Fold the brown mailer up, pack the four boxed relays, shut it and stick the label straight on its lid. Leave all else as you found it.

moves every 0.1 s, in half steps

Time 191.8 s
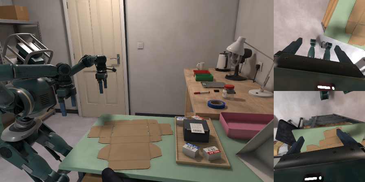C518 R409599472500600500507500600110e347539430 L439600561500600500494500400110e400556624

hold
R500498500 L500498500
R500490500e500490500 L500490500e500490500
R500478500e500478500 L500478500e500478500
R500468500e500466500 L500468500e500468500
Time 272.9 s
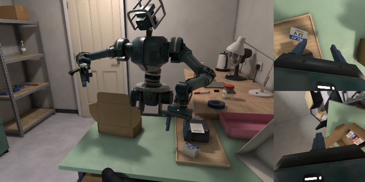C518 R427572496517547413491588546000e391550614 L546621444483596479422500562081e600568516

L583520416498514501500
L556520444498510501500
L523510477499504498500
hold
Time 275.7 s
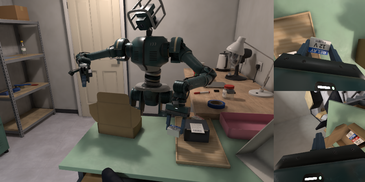C518 R427573496518547413491588546000e391550614 L541620452485596477417501555061e602569517

L409492604500476500500
L401494590501480502500
L393496571501482502500
L382498554503486501500e405516483
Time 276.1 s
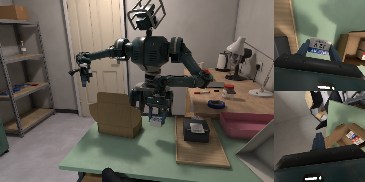C518 R427572496517547413491588546000e391550614 L520619471489596474409500541061e593575517

L373498541502490499500e389510484
L368498535500490500500e381506490
L370504534500490500500e381504500
L389530530500494500500e396508511
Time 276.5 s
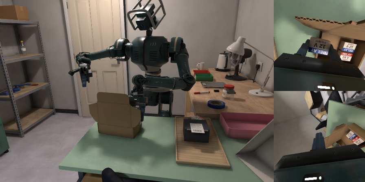C518 R427573496517547413491588546000e391550614 L492619480492596474406501534061e568576515

L412562524500496500500e418514522
L450584515
L482586505499500503512
L500560500
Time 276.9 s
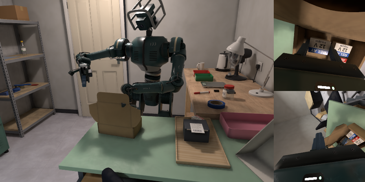C518 R427572496517547413491588546000e391550614 L480634484492596474405501532063e555580520

L503524498
L502504499500500500500
hold
hold
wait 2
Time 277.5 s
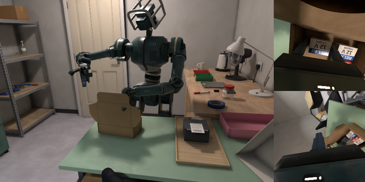C518 R427572496518547413491588546000e391550614 L480637483492596474405500532073e556581521

L500442500
L509390503500502500500
L554402511500512500500
L604450521500522500503e617496483
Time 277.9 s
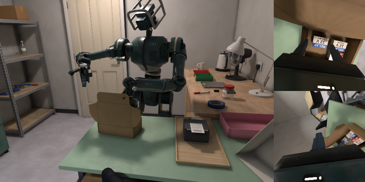C518 R427572496518547413491588546000e391550614 L484621484490596474406500535073e561578517

L634474525500528500500e646498494
L639480528500530500500e651490508
L637480530502530499500
L637482530502530499500
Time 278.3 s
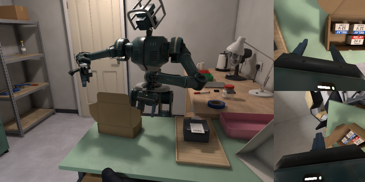C518 R427572496518547413491588546000e391550614 L513616490485596476416500554076e593576518

L639484528502530499500
L640486530500530500500
L640492530500528500503
L640498530501526497500
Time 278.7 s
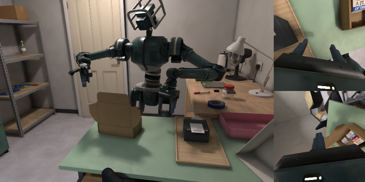C518 R427572496518547413491588546000e391550614 L542613496480596480429500571077e624564530

L639500528501524497500
L639500528500524500500
L639500528500524500500
L633506527502522499500
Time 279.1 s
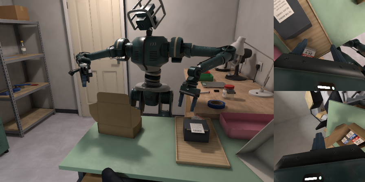C518 R427572496518547413491588546000e391550614 L572613502477596484444500583079e644536549

L603542519500518500500
L567576512500514500500
L533560506
L511522502
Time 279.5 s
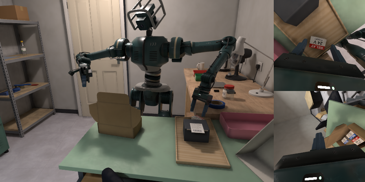C518 R427573495518547413491588546000e391550614 L588624505476596487452500588079e645527554

L500502500499500498500
hold
hold
hold
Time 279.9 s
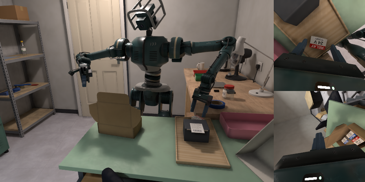C518 R427572496518547413491588546000e391550614 L588624505476596487452500588079e645527554

hold
L499526498500502500500
L499552496500504500500
L499556496
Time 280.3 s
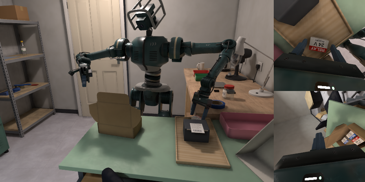C518 R427572496518547413491588546000e391550614 L588631504476596487454500589079e645531552

L501542497500502500497
L500522500
L500508500500500500497
hold
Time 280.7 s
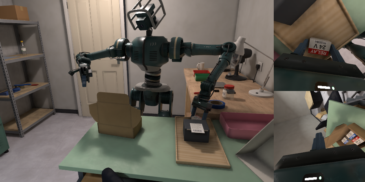C518 R427572496518547413491588546000e391550614 L588635504476596487454500589073e644535550

L500500500500500500497
hold
L500500500500500500497
hold
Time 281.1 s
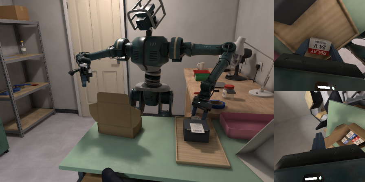C518 R427572496518547413491588546000e391550614 L588635504476596487454500589067e644535550

L500500500500500500497
hold
L500500500500500500497
L498484501
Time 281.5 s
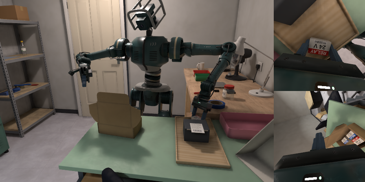C518 R427572496518547413491588546000e391550614 L588635504476596488454500589062e644535550

L494436499500500500497
L475406495500496500500
L431432494500486500500
L391474490500476500500
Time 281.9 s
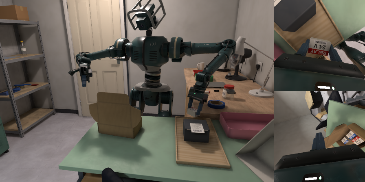C518 R427572496517547413491588546000e391550614 L578621504477596486448500586061e645531552

L373494485500472500500
L372496484500472500500e448622431
L372494486500472500500
L374494487500470500500
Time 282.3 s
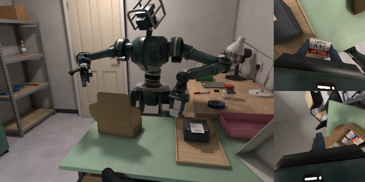C518 R427572496517547413491588546000e391550614 L550620501481596481432500573061e634557538

L376496489501470502500
L374496487501472502500
L373496488500472500500
L371494489498472501500
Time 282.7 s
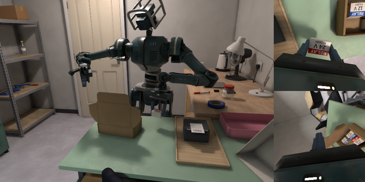C518 R427572496517547413491588546000e391550614 L523619498485596477417500556061e608575525

L371494489498472501500
L373494488500472500500e359520468
L374494490500472500500e360508477
L381506492501476502500e373504492
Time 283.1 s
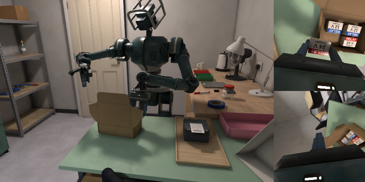C518 R427573496517547413491588546000e391550614 L496619495490596474407501537061e578581518

L403540501501484502500
L433572505498490501500
L467586505
L491578504501500502512
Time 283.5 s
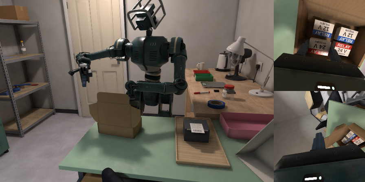C518 R427572496517547413491588546000e391550614 L484633496492596474405501531061e562584522

L501546502501502502500
L502516499
hold
hold
hold
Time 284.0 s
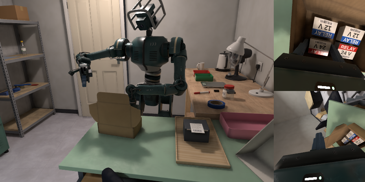C518 R427572496518547413491588546000e391550614 L484637496492596474405500532073e562586523

hold
L501442502
L504392499496504498500
L521402495481520486500e508456465
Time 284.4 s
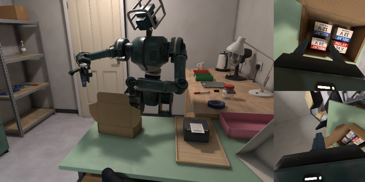C518 R427572496518547413491588546000e391550614 L485623496492595471406502534073e563583521

R506500498 L540444492466538472500
R541500482 L553468485455548463500
R578500466 L555474484451552461500
R598500455 L553476485450554459500
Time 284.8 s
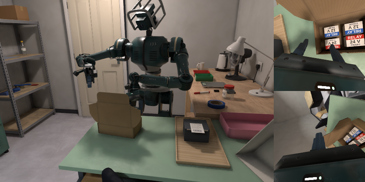C518 R438572491518547413491588546000e393553608 L496615493500582442429541558073e569575515

R598500455500500500500 L550478485450554459500
R596500456 L550476488450554459500
R590502455 L547474487450552459500e545456481
R560516446 L536472482450552459500
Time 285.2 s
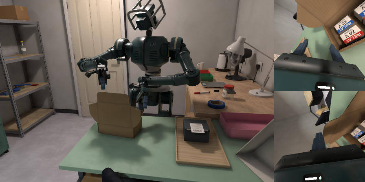C518 R458573481518547413491588546000e401559590 L506610490492555417471579555073e578567511

R529532446 L523468477450554459503
R515540483 L507464468451554461500
R515536529 L493458461451552461500
R517544554 L486456459450554459500e531436488
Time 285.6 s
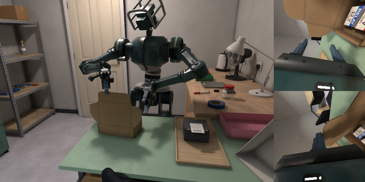C518 R461577480518544412491590543000e405563586 L507601483469528409515596524076e586557508

R517554554 L485460457450554459503e534438493
R516570545508500502500 L485462457451554461500e551454504
R513586537 L483464458451554461500e566476515
R509582523 L484464460451554461500e571484522
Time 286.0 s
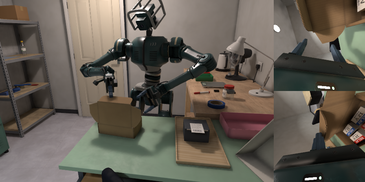C518 R464588489517546413491589545000e404569592 L503593475439509422543587476079e597547508

R505570518 L486460466451554461504e561476521
R502570506 L487460467451554461500e552472520
R497568502 L488466469452550462500e537476516
R497550534 L494484480471532476500e520482508
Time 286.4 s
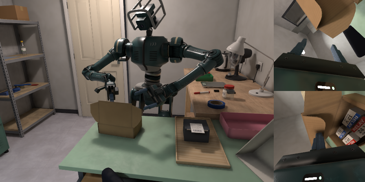C518 R465600491517546413491589545000e406575596 L501586468416506446547558433083e608542512

R489524573501498504540 L498496494490512490500
R454498571485488520540
R420482546470478538540
R402478531462474548540 L499500498501500502500
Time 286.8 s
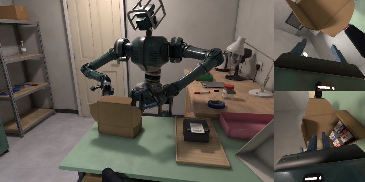C518 R453599503519537409470590530022e399572612 L501586468415507448546556431083e608540512

R404478527461474549540
R420472511461472549540
R440464488461472549540
R459458462461474549539 L500502500
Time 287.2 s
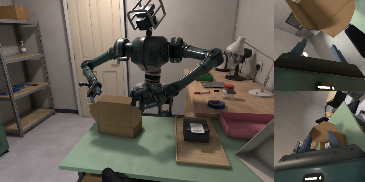C518 R437593504528518406436577495058e396568625 L501586468415507448546556431083e608541512

R474458448461476546500 L496504498
R494470431471480535500 L472506488
R515488419481488522500 L449510475
R533502407491494511500 L435514469
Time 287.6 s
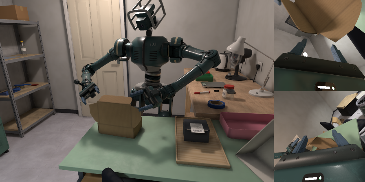C518 R437588488537507407422557473083e400575615 L494587464415507449546556431083e603542510

R541514408 L441516470
R531510442 L463508482
R511504480
R500500500
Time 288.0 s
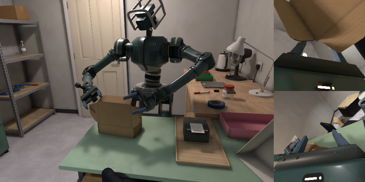C518 R442589478538507408422556472083e405577602 L487589461415507449546556431083e594544507

hold
hold
hold
R499514496503502498497 L501518497504498499497
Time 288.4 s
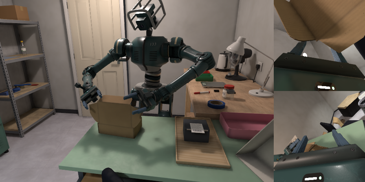C518 R442590478537507407422556473082e405577602 L487589461415507448546557432083e595544507

R500528490507504495495 L501534494508494497494
R502534492507502495500 L501536497507496500500e486510497
R501528497504504495497 L500526500507496503500
R498516504503518493500 L503514505505482504500
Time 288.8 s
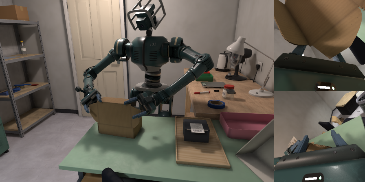C518 R442595476534509406424561478076e407579600 L488595461417509445549561437078e592547507

R497512509503534493496 L509508506506464505495
R496512512503544493500 L510508508508456504500
R496512512504546492496 L508508509507456503496
R500514510503544491500 L506508508506458505500
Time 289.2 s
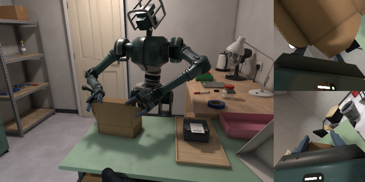C518 R441595479504509400424565503071e408582603 L491595462438509422563565457071e588549506

R504514512503542491495 L504508512507458507495e452524497
R509514520504542488500 L504510524510458508500
R515516529504540485490 L504512534513460508490
R523518533507532478500 L501514540520468515500
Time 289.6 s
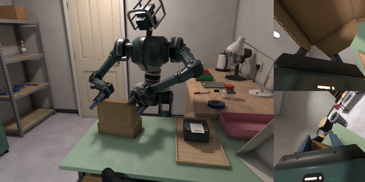C518 R441595485475512404436572526060e416590602 L493595467464512407568572483060e580554506

R523522530507524468492e529526500 L500518539525478522492
R526524523507514461500 L494518533526486528500
R525526519505510458495 L493520529527490532495
R526524516501508456500 L490520528527494535500e500522507
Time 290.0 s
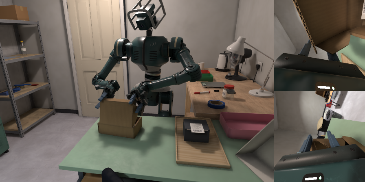C518 R445597490469521407463587533050e421594603 L493597473470522407550587504050e578560508

R522524514499508460500 L493520525523494533500
R515518507500504476500 L495514513514496520500
L496508505506498505500
hold
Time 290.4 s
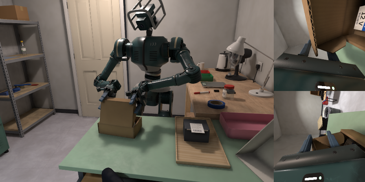C518 R447598492469524408476592532050e424597605 L493599476470525408539591512050e579563509

hold
R499502498500500500500 L499502498500500500500
hold
hold
hold
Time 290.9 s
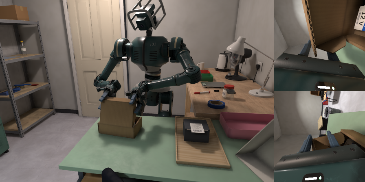C518 R447598492469524408476592532050e423597605 L493599476471525408539591512050e578563509

hold
R509514516502498499496 L504514517503500501496
R515528533503498498486 L507528534503502501486
R517540539 L511538541
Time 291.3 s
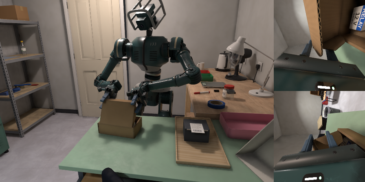C518 R448601496469525408476592533038e423598608 L495601480470525408538592512039e579565509

R514548531503498498483 L509546535503502501482
R511546524 L505546525
R512542521 L503540522
R512526514501498497500 L499526516
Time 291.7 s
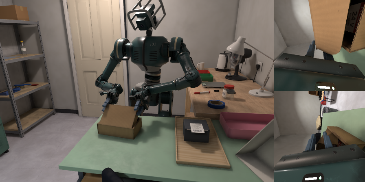C518 R449609502469526408476591533026e424600615 L497610485471526408538591513026e580570512

hold
hold
L494502502
R503498501501498497530 L494502502503502501512
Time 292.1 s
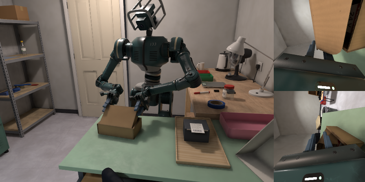C518 R449610502470526408477591534026e425600615 L497610486471526408538591513026e580571512

R485484510508502494500 L497508502502500503500
R472466519518504488500 L498512504502500506525
R484460523532510480500 L502514503502500506500e499504503
R513466523546514471500 L504514502502500506519
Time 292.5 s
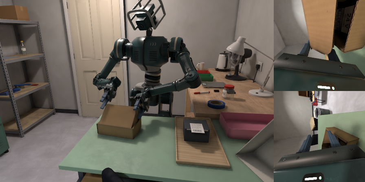C518 R446604506469545416489586550056e420597614 L497613486470526408535593515056e580572513

R532470522552514469500 L504516502502498506500
R535470522552512469500 L504514502503498508500
R533470526553514468500 L504510502
R538474523553514468500 L501508502
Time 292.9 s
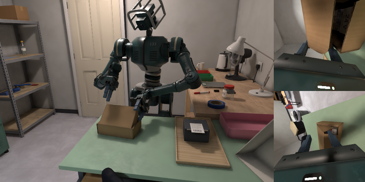C518 R453597511477579443513560579056e426595595 L498614487469525408531594515063e580573514

R558500504549514469500
R577530486546512471500e554478419
R576556479539510478500e525472441
R556566483526508485500e502474464
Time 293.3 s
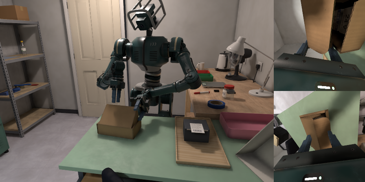C518 R468604509490595472528530591056e436590578 L498614487470525408531594515062e580573514

R529548490513504491500e497486485
hold
R502502499
hold
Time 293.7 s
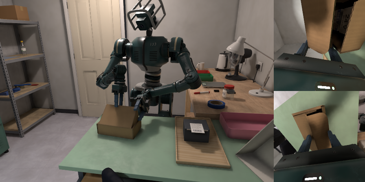C518 R470608508492597476530526592056e435589577 L498614487470525408531594515062e580574514

R499500498
R496494501500502500500
R491490501e486488497
R491504494e479484498
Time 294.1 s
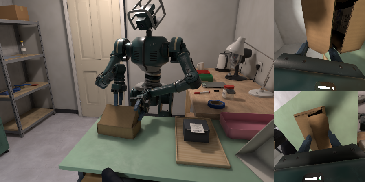C518 R469607508492597475530526592056e434588576 L498614487469525408531594515062e580573514

R493524486e486490500
R494532480
R492530478
R492528474
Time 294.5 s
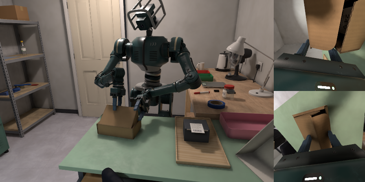C518 R468613504492597475530526592056e433587576 L498614487469525408531594515062e580573514

R491526472
R494524485
R500524500
R501526509
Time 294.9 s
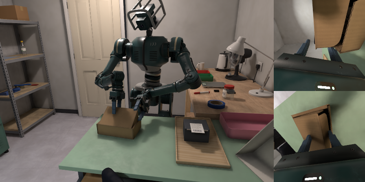C518 R467617502492596475530526592056e433587576 L498614487469525408531594515062e580573514

R501528509
R502522506
R499512503502502499500
hold
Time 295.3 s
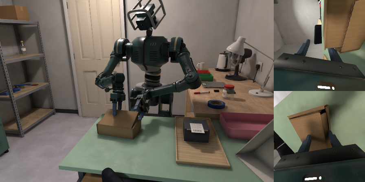C518 R468620503492596475531526591057e433588578 L498614487469525408531594515062e580573514

hold
R502504506515500494513 L526492492
R504502512529500490527 L552478484
R504500517534500489500 L567472478
